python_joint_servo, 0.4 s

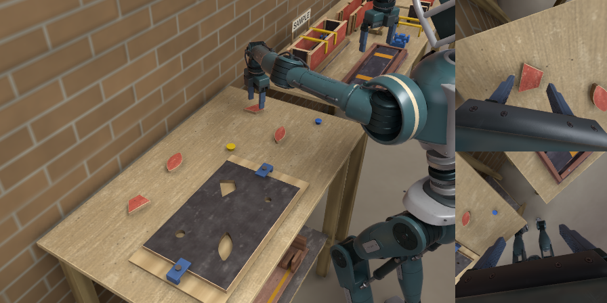R joints 118 29 -92 99 -63 97 -108, 408 -83 1143, 0 0 -100, 0 -100 0, 110. L joints 93 22 -114 42 109 -76 -72, 631 256 906, 1 0 -100, -100 -1 -1, 67. Torso joints 397. Base. Camera -597 1002 1790, 70 -35 -62, -47 -88 -3
right.servo_j([2.067, 0.498, -1.611, 1.730, -1.107, 1.694, -1.889])
right.gripper.move(0.110)
left.servo_j([1.619, 0.378, -1.996, 0.737, 1.907, -1.330, -1.249])
left.gripper.move(0.067)
torso.move(0.397)
base.move(0.000, 0.000, 0.000)

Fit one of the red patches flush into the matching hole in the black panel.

left.servo_j([1.566, 0.368, -1.985, 0.709, 1.888, -1.294, -1.260])
